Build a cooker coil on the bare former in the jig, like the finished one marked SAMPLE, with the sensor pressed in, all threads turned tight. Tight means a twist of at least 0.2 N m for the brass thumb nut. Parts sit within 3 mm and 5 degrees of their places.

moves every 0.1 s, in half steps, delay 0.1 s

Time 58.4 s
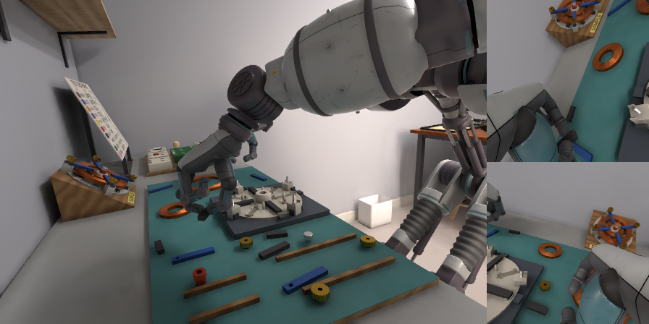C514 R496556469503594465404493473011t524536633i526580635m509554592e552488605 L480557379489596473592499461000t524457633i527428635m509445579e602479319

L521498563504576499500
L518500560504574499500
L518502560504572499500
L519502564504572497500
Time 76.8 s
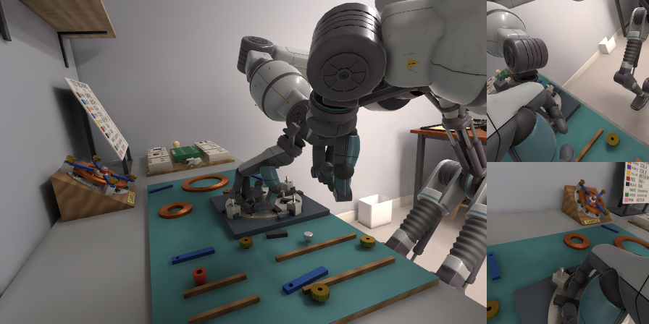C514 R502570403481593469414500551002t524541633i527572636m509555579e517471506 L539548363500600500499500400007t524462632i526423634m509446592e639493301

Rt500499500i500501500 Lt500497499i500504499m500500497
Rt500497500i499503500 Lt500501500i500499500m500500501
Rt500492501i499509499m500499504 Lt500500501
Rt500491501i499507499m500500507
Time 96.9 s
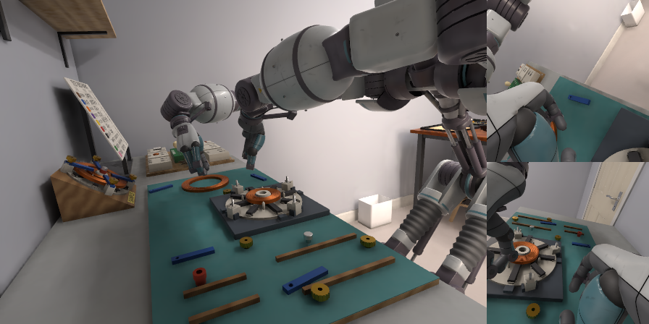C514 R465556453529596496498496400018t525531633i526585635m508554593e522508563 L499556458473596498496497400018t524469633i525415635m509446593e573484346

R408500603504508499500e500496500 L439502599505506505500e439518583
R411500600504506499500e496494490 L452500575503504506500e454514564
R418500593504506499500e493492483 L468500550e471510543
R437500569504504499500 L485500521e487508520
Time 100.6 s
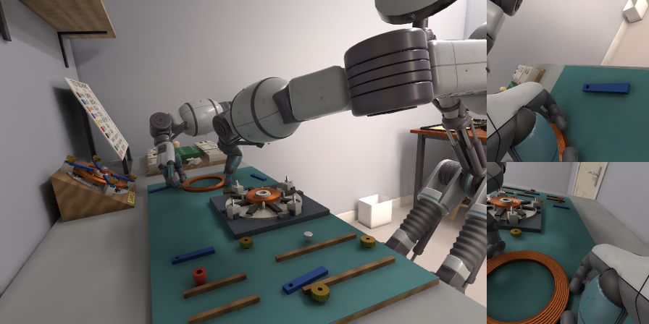C514 R442575482531595498490501400019t522531633i525586636m508554593e522515560 L484575479469595504491501400018t526469633i526415635m509446593e560499364

Rt503500500
R510502498i500498499 L488502498t495500501
R512500498t504501500 L486500498
R512492498 L486490498
R513476496 L485476496t494500501
R518448489t505500501i500497499 L492446489e503472493
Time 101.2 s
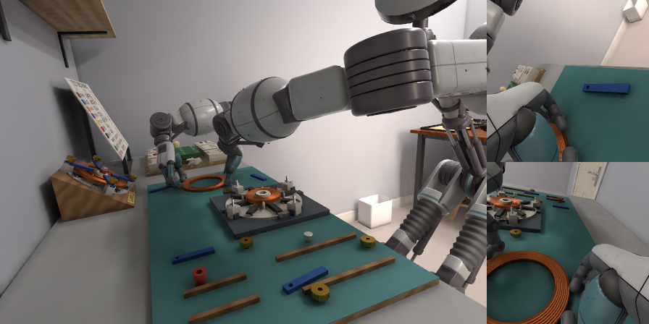C514 R442575483531595498490501400019t522531633i525587636m508554593e522514561 L484574480470595503491501400018t527468633i526415636m509446593e560499364

R529424477t506500500e503466518 L502422477t492500501i498500500e513454480
R547422454t507500501i501496498e505462519 L521416454e529450453
R563432431i501495498e505470517 L537428431500498500500t492501500e545458432
R577462412500496498500t508500501e504486512 L550456413t492501500i499501499e560474419
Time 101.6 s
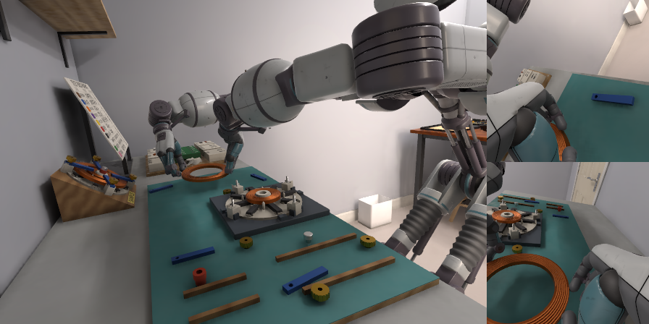C514 R446561477530595498490501400019t522531633i525587636m508554593e522508563 L488561474469595503491500400018t526468634i525414636m509446593e566489355

R582480405e501494506 L553476406500498500500e567484414
R583494403498496498500t508501501i501495498 L555490406t492501500e571490413
R586498405 L557494405500496500500e573500417
R587498402t509502501 L557494405t491501500i499502500e578498420
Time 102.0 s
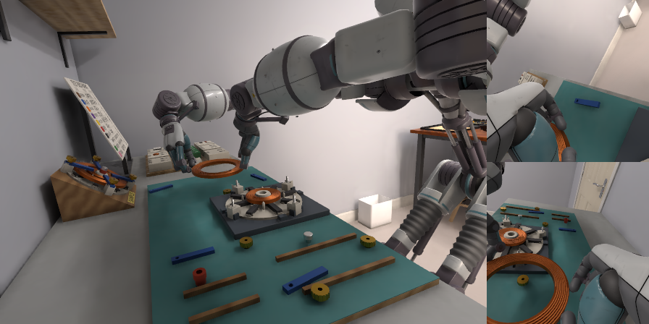C514 R459556458531595499492501400019t523530633i525586635m508554593e522506562 L502557455469595503492500400018t525468633i525414635m509446593e580486336

R589506402498496498500i501495498 L561500405e581508424
R585494401e492500475 L555490406500498500500i499501500e585502425
R587504404t509503500e491500473 L560498407e588510431
R585494403498498500500e490492467 L554492410500498500500t492500499e591504436
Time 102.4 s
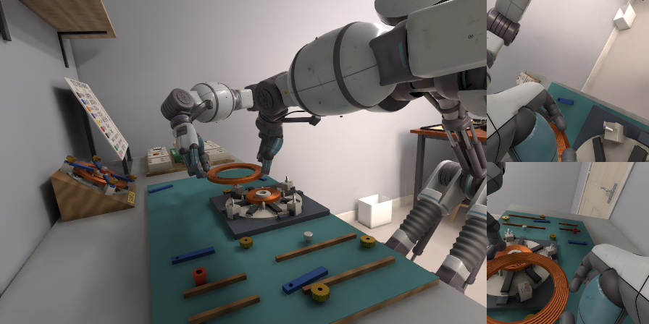C514 R474557439531595499493501400019t523530634i525585635m508554593e520506557 L516557436469595502493500400019t524469634i525415635m509446593e599487320

R584502409e488498462 L555500414e590510444
R571498425e491496469 L541496428e572508458
R554500446t509504499e494500479 L524494449e548506472
R536502472t508505499e496502487 L506494477e525502490
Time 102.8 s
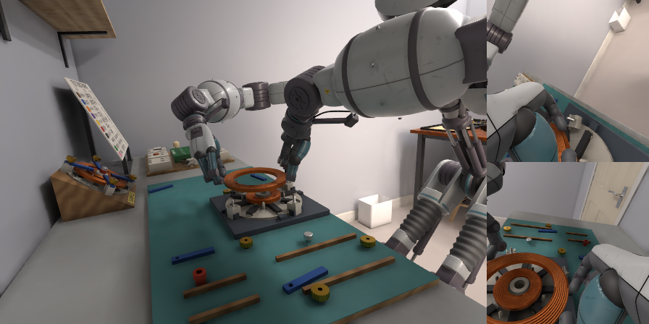C514 R486556422530595499493501400019t524530634i525585635m508554593e518506550 L529557420469595502494500400019t524470633i525416635m509446593e616489310

R520502488498498498500e500500498 L491496493t492498499
R516500497e500498502
Ri501496499e500500502
Rt509506498 L488494498
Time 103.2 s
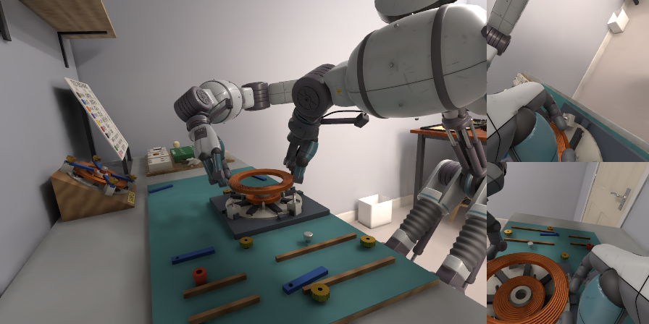C514 R487556420531595498494500400019t524530634i525585635m508554593e517506549 L530557418470595502494500400019t524470633i525415635m509446593e617489310

Lt491498500
Li498500501
Rt509506498
R515504495i501496499 L486496500t491498499
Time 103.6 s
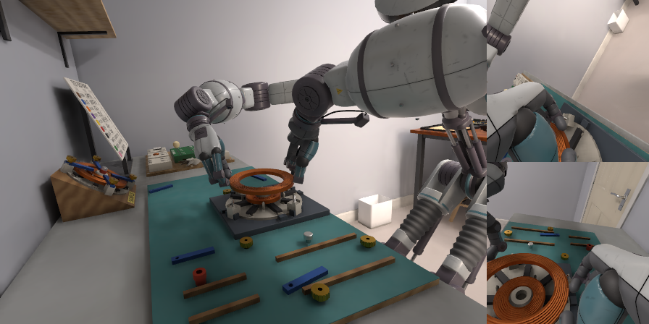C514 R488556420531595498494500400019t524530633i525585635m508554593e518506549 L530557418470595502494500400019t525469634i525415635m509446593e617489309

R515520495495500497500t509506499 L486510498496500499500i498499501
R517538495491500495500 L486524498489500496500t491497499
R516546497493500495500t509506499 L486532498
R515540495i501497500 L484528501496500499500t491498498
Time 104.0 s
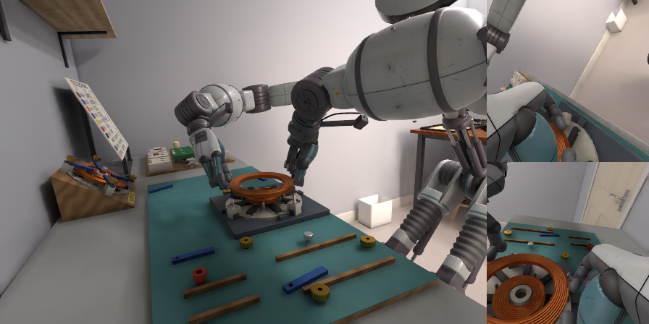C514 R488561420533594494494496400018t524531633i525585635m508554593e518511551 L530561418472596498494496400018t525469634i525415635m509446593e614489311

R517530493t509507498i500497500 L486524498t491498498e487502506
R519524493 L488518498i499500500e490500504
R517514495 L488510500
R518510497
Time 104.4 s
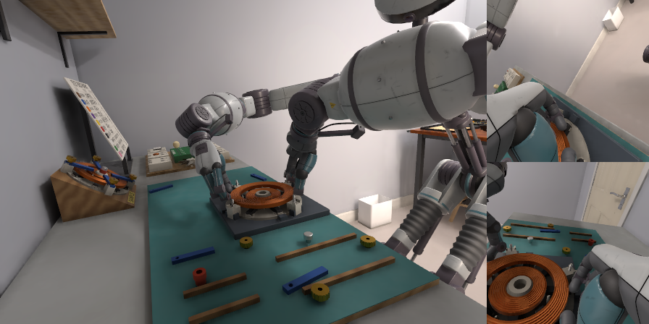C514 R488567420534594493494495400018t524531633i525585635m508554593e518515550 L530567417472596497495496400018t525469633i525415635m509446593e613491311

L484494501
hold
hold
L500498500t490500499i498498501
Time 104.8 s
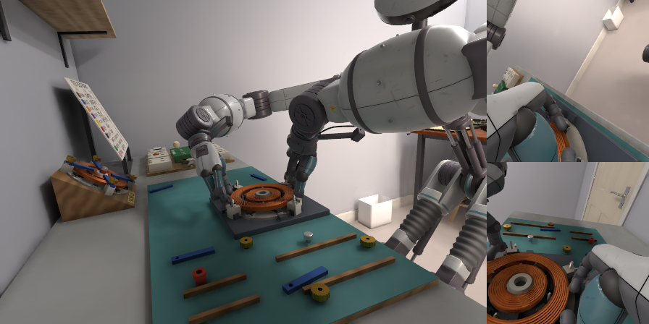C514 R488568420534594493494495400017t524532633i525585635m508554593e518514550 L530567418473596497495495400018t525469633i525415635m509446593e613491311

Rt510505499 L510498500t490501499i498497501
L509482503500498500500
R512500496500500500500i500499499 L501462508500492498500t493501499i500499499
L490450528499474496500t496501499i500501499e486454511
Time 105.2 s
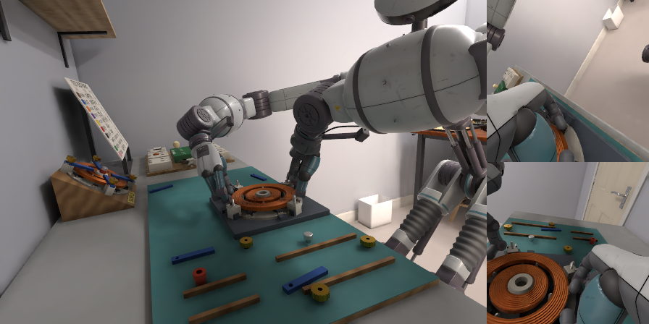C514 R488568420534594494494495400015t525533633i526583635m508554593e518515550 L532565418472596497497496400021t517470633i525412636m509446593e615489310

Rt508503500i500501500 L488454549501454494500t506501501e464436528
Ri500502500 L483466558501444494500t508501501e457432534
R513498496e498492502 L483480558503444493500e451452536
Rt507502500 L485492555505444495500e451480535
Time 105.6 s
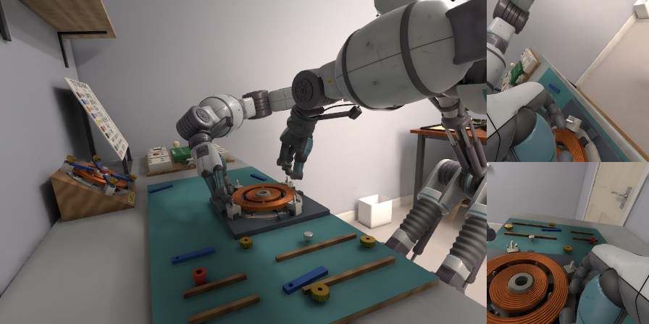C514 R488568420534594493495495400015t525533632i526584635m508554593e518514550 L529557427479597489528495404021t522471633i525413635m509446593e606477317

Rt507501501 L483492554506442497500t501500500e447492535
Rt507501501i500501501 L487498553506440497500t501500500e443500538
Rt507500501 L483496556506436497500e437500545
L481500558508430497500e427504559
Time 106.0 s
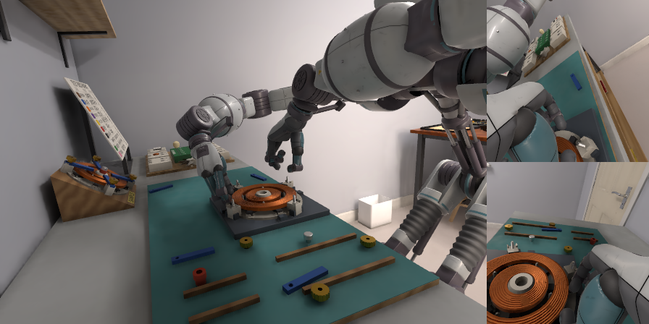C514 R488568420534594493495495400016t525533633i526585635m508554593e518513550 L525557438489598486565496424021t524471633i525413635m509446593e594476326

Rt507500501 L480498560508426499500e422506566
L482498560508424499500e418506579
Rt507500501i499500500 L482498560508424501500e419502584
L482498562509426503500e419504597
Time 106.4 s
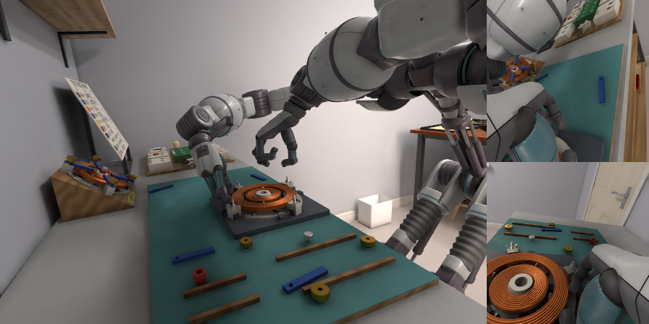C514 R488568420534594494495495400017t525532633i526585635m508554593e518513550 L521557451500599489595497467021t524471633i525413635m509446593e578477341

L480498564507426503500e420506603
Rt507500501 L481500566507426503500e422508614
L479498570507430505500e429506619
L480498574505434505500
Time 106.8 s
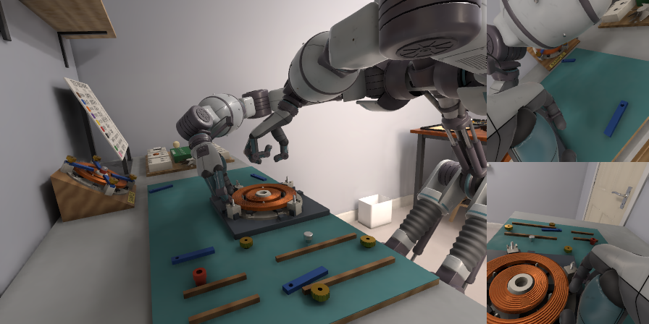C514 R488568420534594494495495400017t524532633i525585635m508554593e518514550 L517557464502600497598498520021t524471633i525413635m509446593e563478363

L484498563503448506500
Rt507499502 L488498549501466504500
L494500525500482502500
L500498510
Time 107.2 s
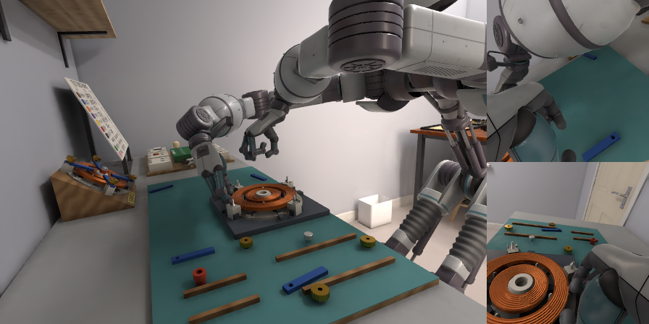C514 R488568420534594494495495400017t524532633i525585635m508554593e518514550 L513557477501600500587499550021t524471633i525413635m509446593e555481379

hold
hold
hold
Rt507499502
L504498499
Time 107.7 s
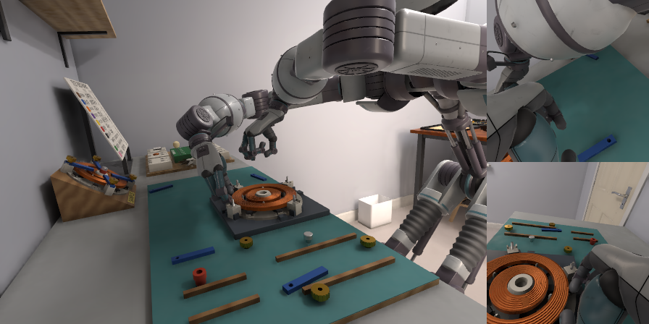C514 R488568420534594494495495400017t524532633i525585635m508554593e518514550 L513557477500600500586500551021t524471633i525413635m509446593e555481379

Rt506498502
L504496499
Rt506498501
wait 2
R496500501t507496502i500502500
R482496501i500503500
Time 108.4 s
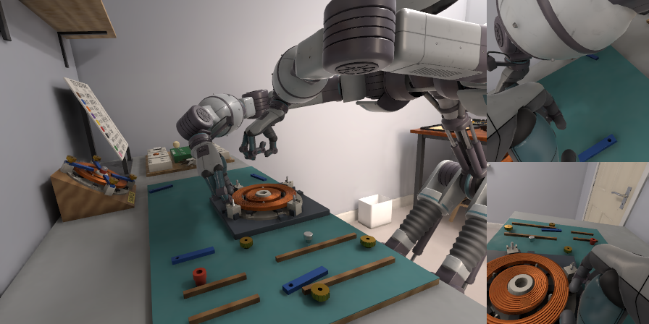C514 R488568420534594494495495400018t524531633i525585635m508554593e518514550 L513556477500600500586500551021t524471633i525413635m509446593e555481379

R482476499500500502500t505496501i500502500
R486458490501498504500t499499500
R480446455502492510500t495501499e485464446
R471450424502486512500t494502499e481464410
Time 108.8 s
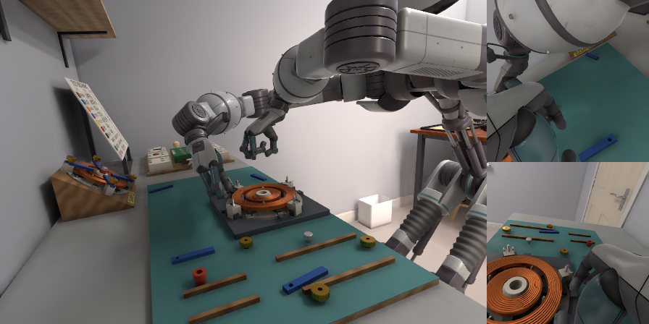C514 R485562418532594494496495400023t529527635i525588635m508554593e517511545 L514556477500600500586500551021t524471633i525413635m509446593e555481379

R477468437502488510500
R489492473t498501499
hold
hold
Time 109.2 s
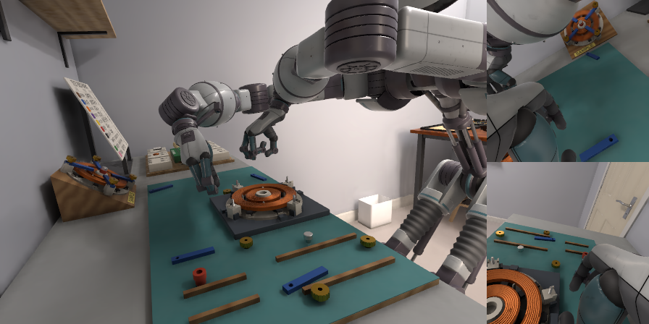C514 R481557408528596497503497400021t524529634i525588635m508554593e515508535 L514556476500600501586500551021t524471633i525413635m509446593e555481379

R500498502
hold
hold
R502502498
